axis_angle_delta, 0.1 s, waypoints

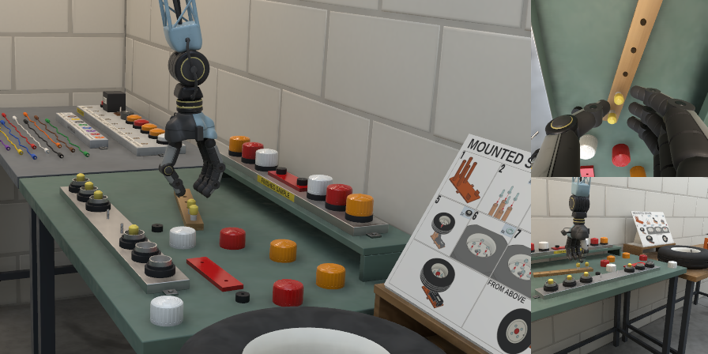R 686 78 934, 5 -2 -100, 97 -25 5, 31, tips 0 -28 176, 30 26 178, 0 26 178, -30 26 178. Camera -478 -1518 1448, 64 73 -24, 76 -65 5

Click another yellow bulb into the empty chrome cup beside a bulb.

position: 0.0 0.0 -2.8; rotation: 0.73 0.68 0.02 0.1; gripper: 3.2; thumb: 0.0 0.0 0.0; index: 0.0 0.0 0.0; middle: 0.0 0.0 0.0; ring: 0.0 0.0 0.0
